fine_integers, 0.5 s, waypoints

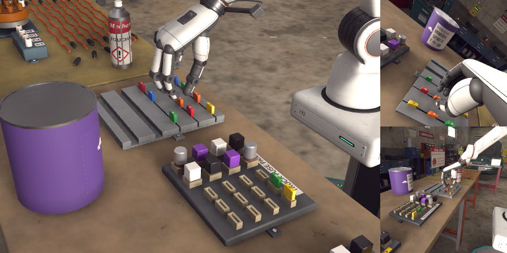R 529 -115 43, 6 -1 -100, 100 -3 6, 16, tips 22 48 177, 34 85 178, 9 85 178, -14 57 93, -31 56 84. Base. Camera 1001 734 532, -43 -74 -52, -87 50 2
52879,-11486,4271,22240,21509,574,1587,2154,4781,17659,3402,8487,17780,854,8509,17811,-1418,5726,9332,-3050,5551,8418,0,0,0

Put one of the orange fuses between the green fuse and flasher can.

52879,-11486,2871,22239,21504,573,1382,2153,5023,17659,3403,8290,17780,854,8269,17815,-1462,5732,9263,-2946,5596,8323,-42,-3,1
